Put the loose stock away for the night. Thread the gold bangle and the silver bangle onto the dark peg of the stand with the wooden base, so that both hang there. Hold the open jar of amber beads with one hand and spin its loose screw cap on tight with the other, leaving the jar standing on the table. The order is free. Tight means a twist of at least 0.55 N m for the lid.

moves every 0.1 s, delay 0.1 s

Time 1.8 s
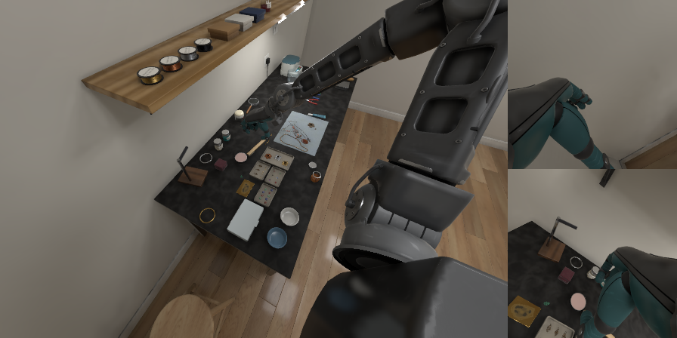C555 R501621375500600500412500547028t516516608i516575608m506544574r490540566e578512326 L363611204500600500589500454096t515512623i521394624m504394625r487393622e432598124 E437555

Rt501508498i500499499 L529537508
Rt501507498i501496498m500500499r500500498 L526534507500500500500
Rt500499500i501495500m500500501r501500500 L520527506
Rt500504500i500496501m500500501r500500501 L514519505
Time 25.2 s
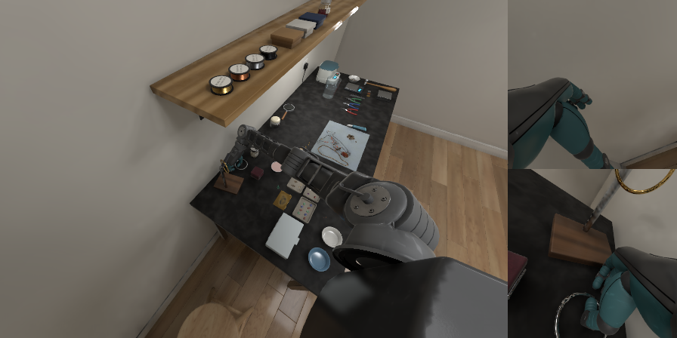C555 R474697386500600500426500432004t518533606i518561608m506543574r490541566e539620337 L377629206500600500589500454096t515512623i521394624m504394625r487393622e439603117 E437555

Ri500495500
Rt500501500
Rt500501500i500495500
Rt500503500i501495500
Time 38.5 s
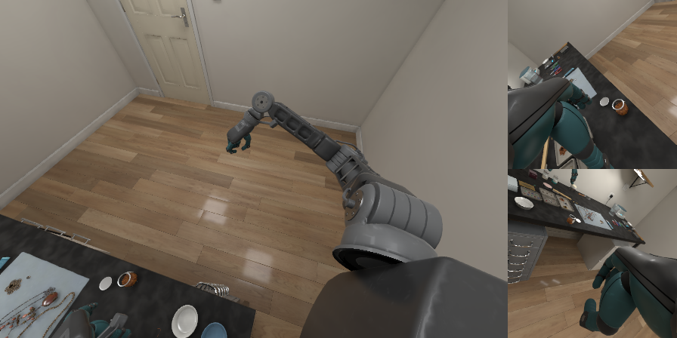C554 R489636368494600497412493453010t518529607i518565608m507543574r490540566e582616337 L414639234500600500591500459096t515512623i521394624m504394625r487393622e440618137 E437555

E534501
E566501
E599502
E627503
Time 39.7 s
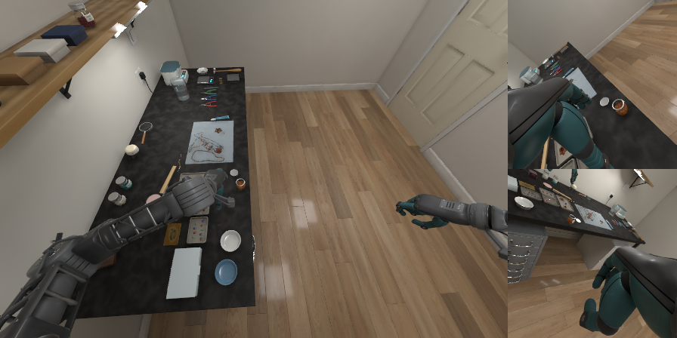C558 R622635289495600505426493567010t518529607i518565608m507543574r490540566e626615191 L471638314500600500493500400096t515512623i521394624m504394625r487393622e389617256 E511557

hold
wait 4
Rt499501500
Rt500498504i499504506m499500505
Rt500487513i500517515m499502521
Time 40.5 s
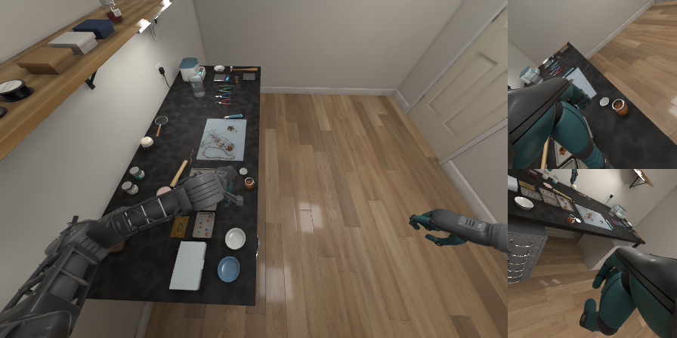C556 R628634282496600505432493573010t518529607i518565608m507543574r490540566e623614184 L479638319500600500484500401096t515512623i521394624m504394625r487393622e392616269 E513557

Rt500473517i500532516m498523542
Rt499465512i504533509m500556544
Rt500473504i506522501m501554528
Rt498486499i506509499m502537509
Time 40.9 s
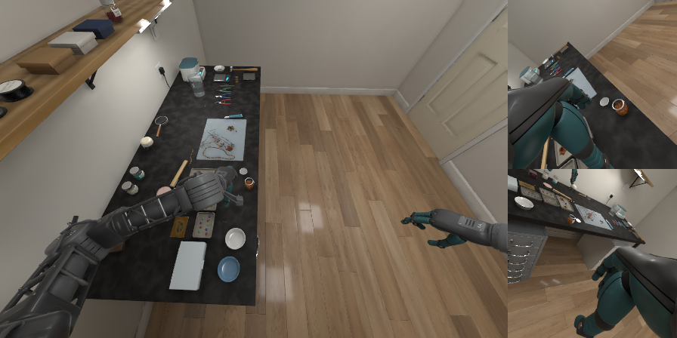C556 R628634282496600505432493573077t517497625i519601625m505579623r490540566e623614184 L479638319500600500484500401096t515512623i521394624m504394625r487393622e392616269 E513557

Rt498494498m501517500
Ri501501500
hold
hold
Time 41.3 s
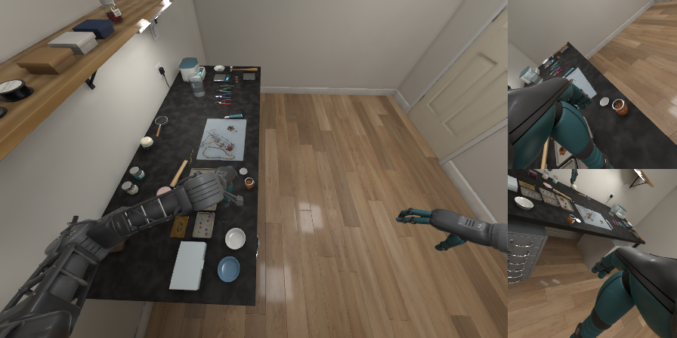C556 R628634282496600505432493573096t515488623i524606624m506606626r490540566e623614184 L479638319500600500484500401096t515512623i521394624m504394625r487393622e392616269 E513557

hold
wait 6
R490503506499502502500t500511502i500494501m500494500 L501507509t500495501i500505501m500506500r500506500
R480507512499504505500t500518502i500488501m500488500 L503515519500499500500t500489501i500512501m500512500r500512500
R468510519498505508500m500488500 L504524530t500487501i500514501m500512500r500512500
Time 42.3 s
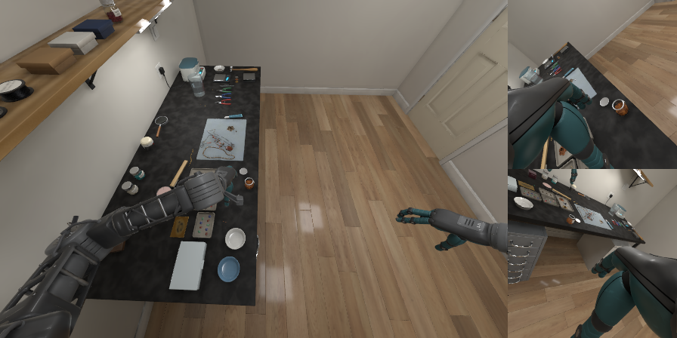C557 R625635284494600504434493574093t515493624i523600626m506603625r490540566e622615185 L479640322500600500484500401096t515509624i521398625m504397625r488397622e394617269 E513557

R461512523497507510500t500505500m500488500 L504529537500499500500t500487500i500511500m500512500r500512500
R456513525496508511500t500503500m500495500 L503533542500499500500t500488500i500511500m500512500r500512500
R453514526497508512500i500498500m500496500 L503534545501498500500t500489500i500510500m500512500r500512500
R453515527497509512500i500497500 L503534545t500490500i500505500m500503500r500506500
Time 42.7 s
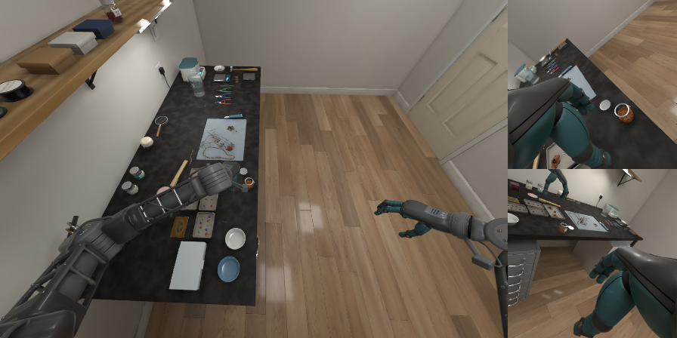C556 R607640293480598501443488581072t515504625i523592626m506590625r490540566e617622192 L481652338499600499486499401064t515493624i521414626m504413625r488413622e400620272 E513557

R454515526497509512500 L504534545500499500500t500497500i500503500m500504500r500503500
R454515526497509512500i500502500 L506533545500498500500t500491499i500506499m500504499r500501500
R455516527496509513500t500507500i500499500m500496500r500500499 L509533544t501478496i500514498m500509498
R455518527496509513500t499500500m500499500r500499500 L512532539t500502500i500499500m500501500e532499513
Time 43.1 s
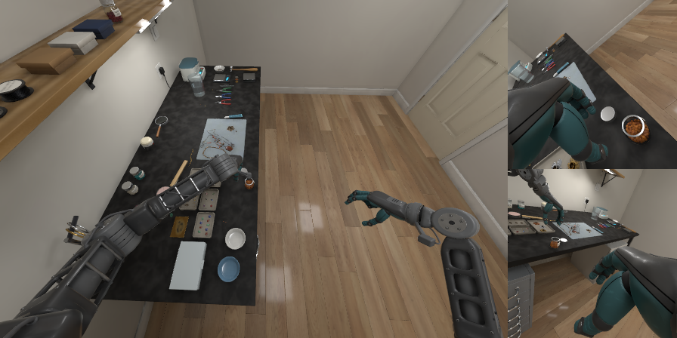C556 R587646304463593499457483589069t515506625i523591626m506589625r490540566e609629200 L483666357499600499489499401047t515483624i521422625m504420625r488418622e412621276 E513557

R455518527497509513500t500507500i500497500m500496500r500500499 L513531533501499499500i500495501m500498501
R455519526497509513500t500496500m500502500r500500501 L510525523
R455518526496510513500 L507519512501499500500
R455519527496510513500 L504510505
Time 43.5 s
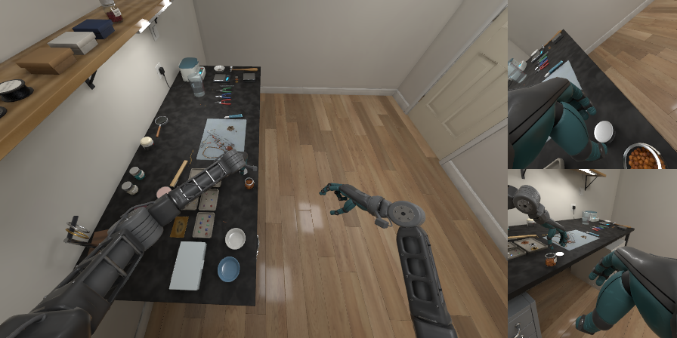C556 R567654316446584500472482594064t515509625i523588626m506587625r490540566e597636207 L487678369500600499491499400052t515487624i521420626m504420625r488418622e423621280 E513557

R455520527496510513500
R455520527496510513500
R456519527496510514500
R456519527496510514500
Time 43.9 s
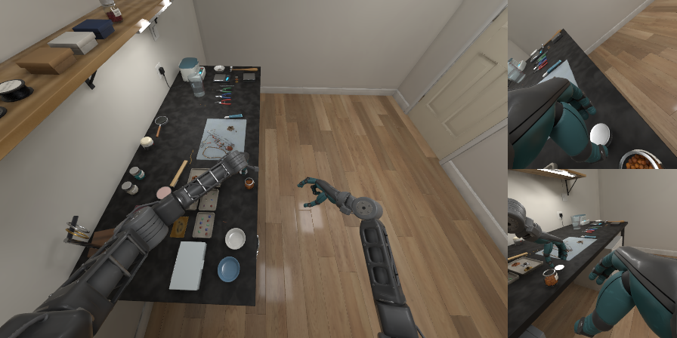C556 R547661327431572503489485598068t515505625i523588626m506588625r490540566e583641214 L487679370500600500491500400053t515487624i521420626m504420625r488418622e424621280 E513557

R455519527496511514500e472503515
R454518527496511514500e484498517
R455518526496511514500e490495519
R458518524496510513500e491494521
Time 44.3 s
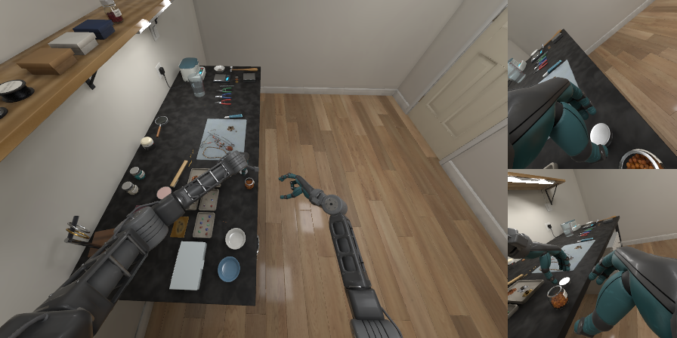C556 R527669339418556510506492599068t515505625i523588626m506588625r490540566e574641222 L487680370500600500491500400053t515487624i521420626m504420625r488418622e424621280 E513557

R462516521496509512500e490493521
R472514516497508509500e487496515 L499500500
R481510510498506506500e486499509
R491506504499503503500
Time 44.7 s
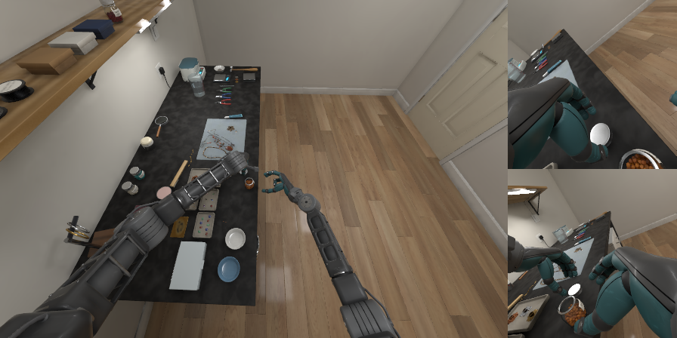C556 R512675347412544518519499598068t515505625i523588626m506588625r490540566e569639228 L487680370500600500491500400053t515487624i521420626m504420625r488418622e424621280 E513557

hold
hold
hold
R492506502t500499500i500502500 L499506502
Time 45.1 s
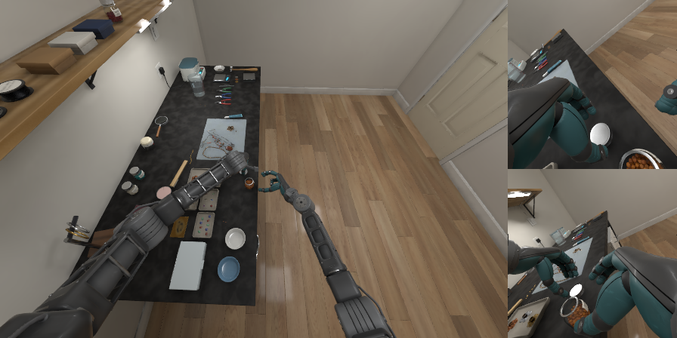C556 R510675348411542519521500598068t515505625i523588626m506588625r490540566e568639228 L487680370500600500491500400053t515487624i521420626m504420625r488418622e424621280 E513557

R485512504t500506500i500499500m500497500r500500499 L498512504
R480514505t500501500m500499500 L497514504
R480514505t500508500i500497500m500495500 L497513503
R481513505500500500500t500498500i501500500m500501500e484494512 L499512502
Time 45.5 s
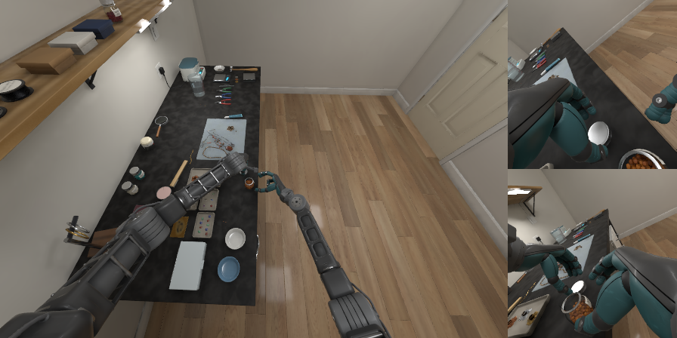C556 R504680349411542519520500598064t515508625i523587626m506587625r490540566e561638232 L486684372500600500491500400053t515487624i521420626m504420625r488418622e426621280 E513557

R483512505m500501500r500500501e488492513 L500509501
R485510504e491492512 L500505501
R487508503e493494510 L500502500
R492505501e496497506
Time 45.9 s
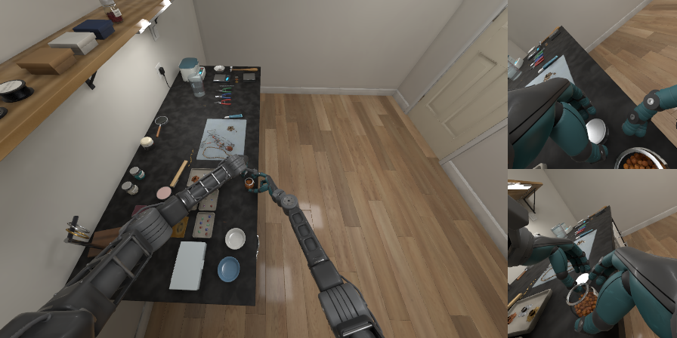C556 R497685351411542518520500598066t515507625i524588626m506587625r490540566e557635237 L486688372500600500491500400053t515487624i521420626m504420625r488418622e427622279 E513557

R498502501e499499503
hold
hold
hold
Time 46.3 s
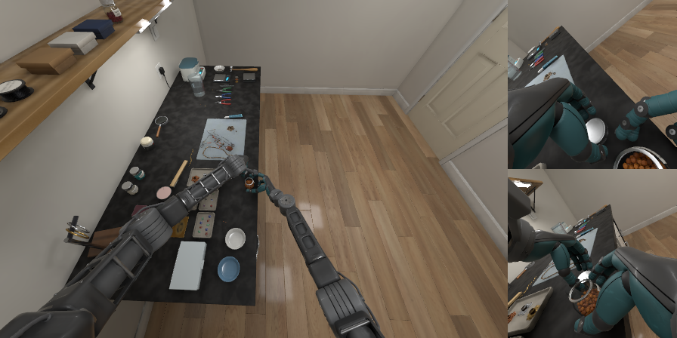C556 R496685351411542519520500598066t515507625i524588626m506587625r490540566e556635237 L486687372500600500491500400053t515487624i521420626m504420625r488418622e427622279 E513557

L500502500
L500504500
L500505500499501500500
L500505500
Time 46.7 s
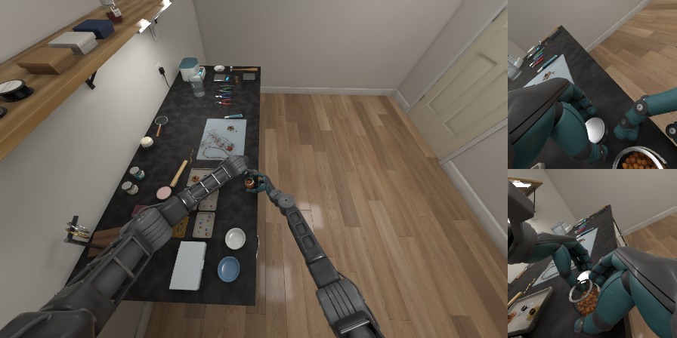C556 R496685351411542519520500598066t515507625i524588626m506587625r490540566e557635237 L486689372500600500491500400053t515487624i521420626m504420625r488418622e427622279 E513557

L500500500500500500500
Li500498500
L500500499
hold
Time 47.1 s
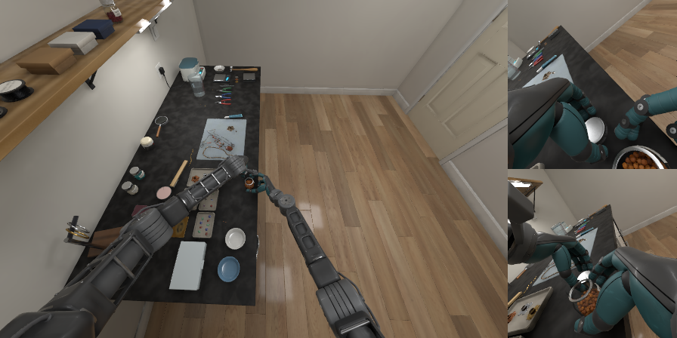C557 R496685351411542519520500598066t515507625i524588626m506587625r490540566e557635237 L486689372500600500491500400053t515488624i521419625m504420625r488418622e427622279 E513557

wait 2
Rt500503500i500497500m500495500 Lt500495500i500505500m500505500r500505500
hold
Rm500495500 Lt500495500i500505500m500505500r500505500
Rt500503500i500497500m500495500 Lt500496500i500505500m500505500r500505500
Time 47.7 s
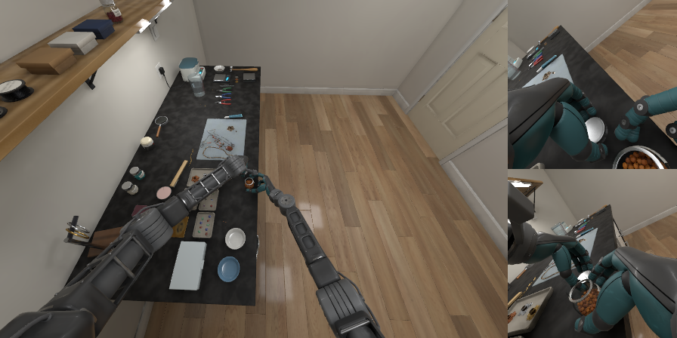C556 R496685351411542519520500598060t515509625i524585626m506583626r490540566e557635237 L486689372500600500491500400045t515484624i521423626m504424625r488422622e427622279 E513557

Ri500497500m500495500 Lt500496500i500505500m500505500r500505500
Rt500503500i500496500m500495500 Lt500496500i500505500m500505500r500505500
Rt500503500i500496500m500495500 Lt500501500i500505500m500501500r500505500
Rt500504500i500496500m500495500 Li500506500r500505500
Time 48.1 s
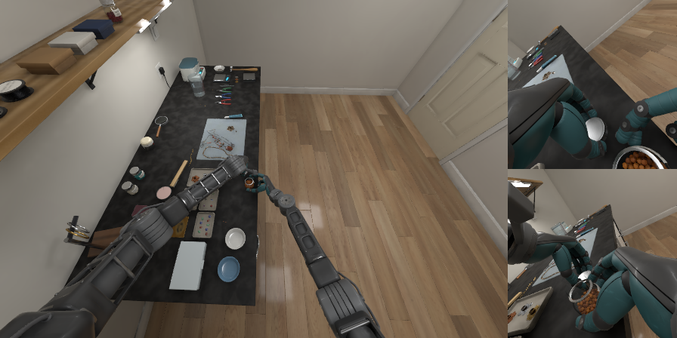C556 R496685351411542519520500598053t515512625i524581626m506577626r490540566e557635237 L486688372500600500491500400038t515481625i521428626m504428626r488428622e427622279 E513557

Ri500495500m500495500 Lt500492499i500504499m500503499r500505500
Rt500499500i500494500m500499500 Lt502476495i500510497m500507498
Ri500494499 Lt503463488i499517494m500510496
Ri500493499 Lt502470491i499515496m500509497
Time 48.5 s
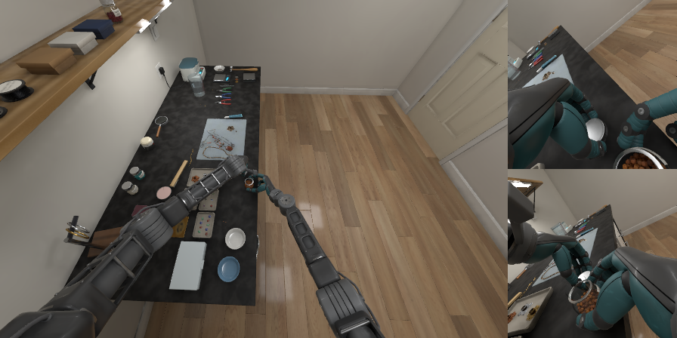C556 R496685351411542519520500598048t515512625i524575626m506574626r490540566e557635237 L486689372500600500491500400035t515479624i521430625m504429625r488434622e427622279 E513557

Rt500501499i500498499m500499499 Lt502474493m501511497r500502500
Rt501517498i499494499m500492498r500500498 Li500516496
Rt502532493i498488497m500486495r500500497
Rt503540489i498481496m500482494
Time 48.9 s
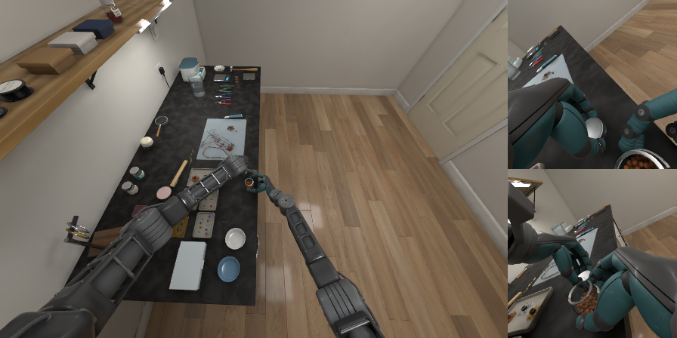C556 R496685351411542519520500598044t515514624i524573625m506572625r490540565e557635237 L486689372500600500491500400033t516478624i521430625m504428625r488436622e427622279 E513557

Ri498481495r500500497
Rt503539488i497479494m499480493r500500497
hold
Rr500500497
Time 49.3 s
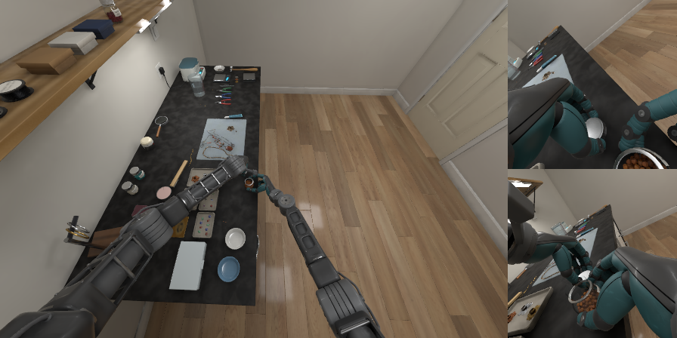C556 R496685351411542519520500598042t515515624i524572625m506572625r490540562e557635237 L486689372500600500491500400033t516478624i522431625m504429625r488436622e427622279 E513557

hold
Rr500501497 L500499499
L500493499500499500500
L500486500500497500500
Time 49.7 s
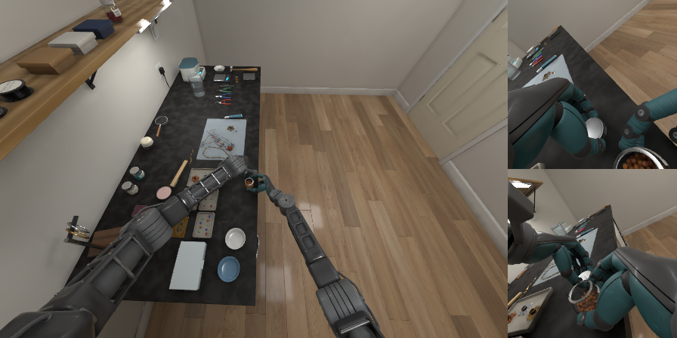C556 R496685351411542519520500598042t515515624i523572625m506572625r490541558e557635237 L486687372500600500491500400033t516478624i522431625m504429625r488436622e427622279 E513557

R500501500r500501498e504498502 L500480499500492500500
Re505498503 L500477497500487500500
L501474494500484500500
R500502500 L501472492500482500500t502470491i498517495m500512496
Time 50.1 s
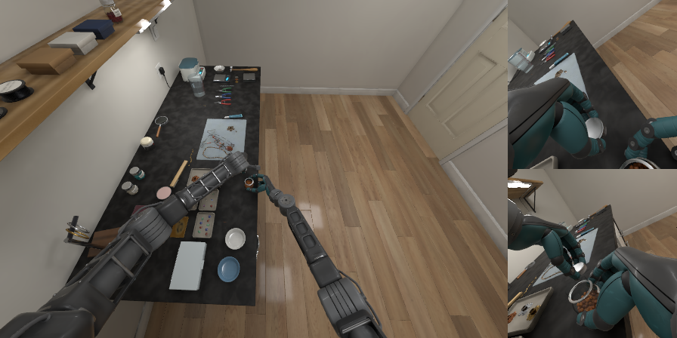C556 R496685351411542519520500598042t516515624i523572625m506572625r490542556e558635238 L486678371500600500508500400033t516478624i522431625m504429625r488436622e427621280 E513557

Re503498502 L503472489500481500500t503467488i498519494m500513495
L505475485500481500500t503464486i499521493m501515495
R501502499 L508480481500481500500
L509486477500481500500t503465487
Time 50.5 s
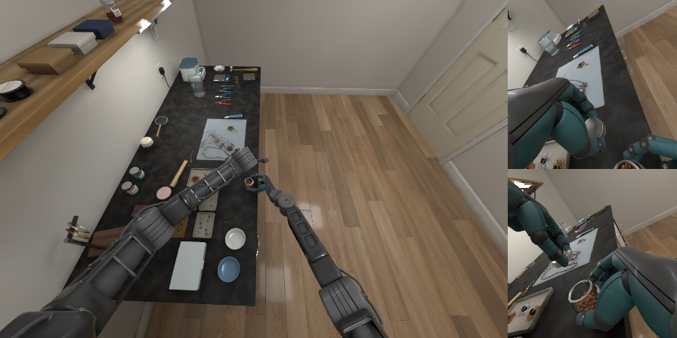C556 R496685352411542519520500598042t516515624i523572625m506571625r490542556e559634239 L488667365501600500535500406032t516477624i522431625m504428626r488436622e430622279 E513557

R500503499 L508494474500481500500
R500503499 L507500473500481500500
L506504475499482501500e512505495
Rt501539488r500501500e503498502 L505505478499485501500
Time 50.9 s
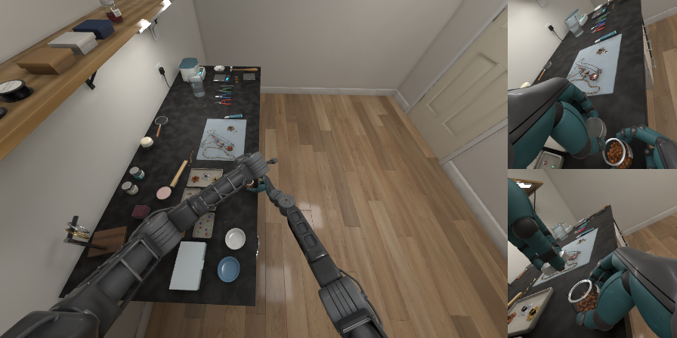C556 R496685352411542519520499598042t516515624i524572625m506571625r490542556e558634239 L491666354501600500559500419032t516477624i522431625m504428626r488436622e435625277 E513557

R500503499 L503506484500489500500t502468489i498519494m500514495
L502506489500492500500t501476493i498515496m500512496
R500504499
L501500499
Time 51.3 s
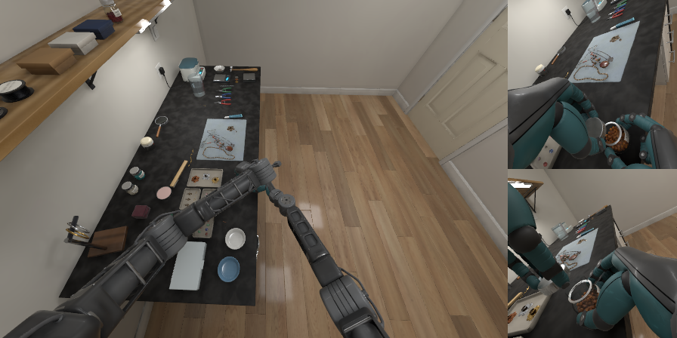C556 R496686352411542519520499598042t516515624i524572625m506571625r490543556e559634239 L492669350500600501569500427033t516478624i521430625m504428626r488436622e438626276 E513557

hold
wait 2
L501502501
L502503502
Rt500539488i498480495 L503504503
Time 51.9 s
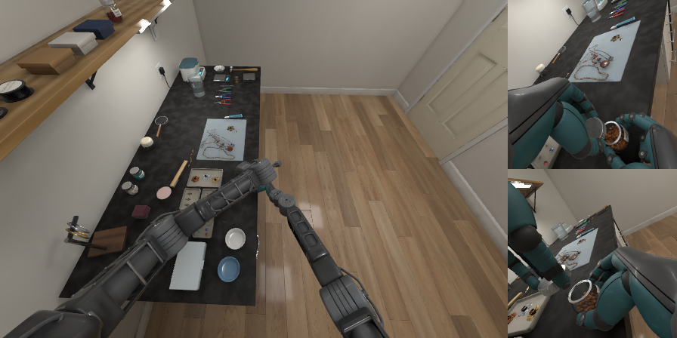C556 R496686352411542519520499598042t516515624i524572625m506571625r490543556e559634239 L493669350500600500568500427033t516478624i521431625m504429625r488436622e439626276 E513557

L503504503
L502504503
L502504503
Rt503542486i497477493m499478492 L503504503
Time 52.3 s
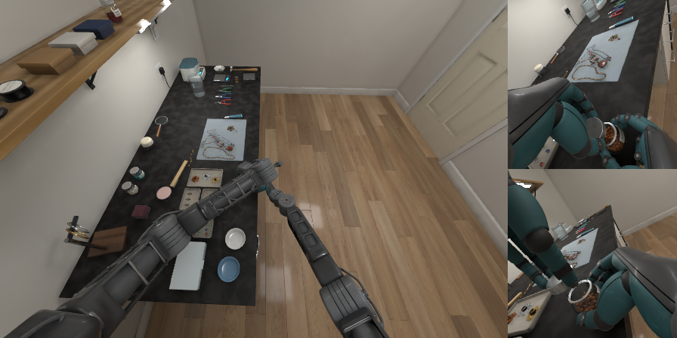C556 R496686352411542519520499598042t515515624i524572625m506571625r490543556e559634239 L494670351500600500568500427033t516478624i521431625m504429625r488436622e440625276 E513557

L503504502
L502504502
L500505501
L500505500
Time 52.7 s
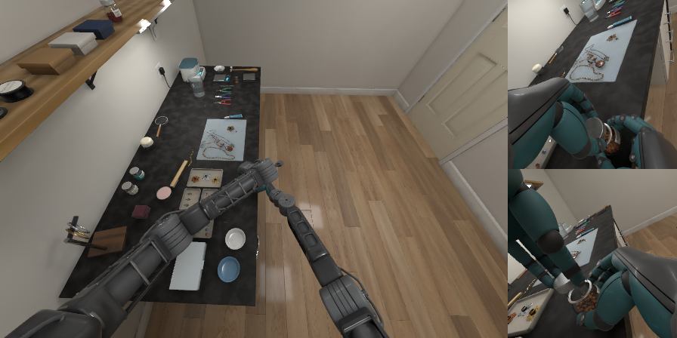C556 R496686352411542519520499598042t516515625i525571625m505571625r490543556e559634239 L495672353500600500568500427033t516478624i521431625m504429625r488436622e442625276 E513557

L500505499
L500505499
L500505499
L500505500
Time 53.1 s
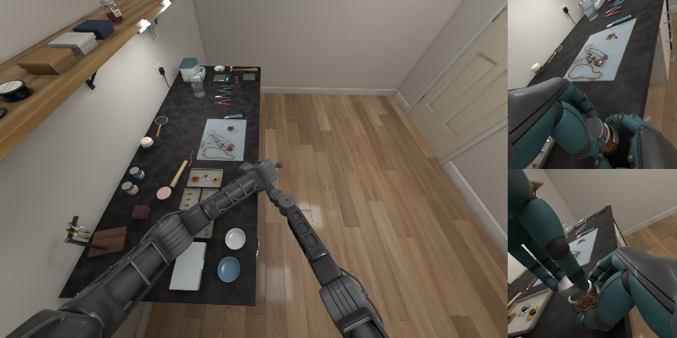C556 R496686352411542519520499598042t516515625i525571625m505571625r490543556e559634239 L495674353500600501568500427033t516478624i521431625m504429625r488436622e442626276 E513557

L500505500
R500500499500500500500 L500500499t502469490i499518495m501513496
Lt502467489m501513496
Li499518494
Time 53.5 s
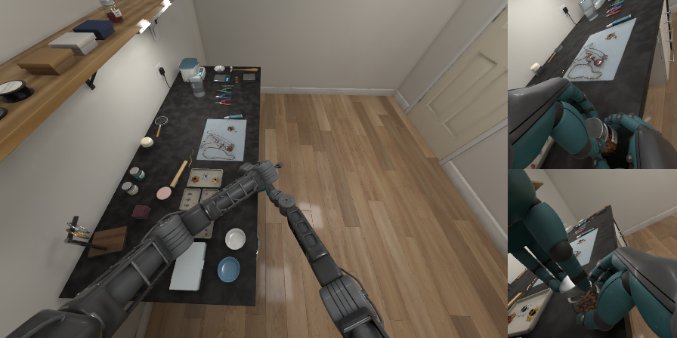C556 R496686352411542519520499598042t516515625i524571625m505571625r490543556e559634239 L495674353500600501568500427033t516478624i521431625m503429625r488436622e442626276 E513557

Lm501514495
hold
hold
R500501500 Lt501470491i499516496m501513496
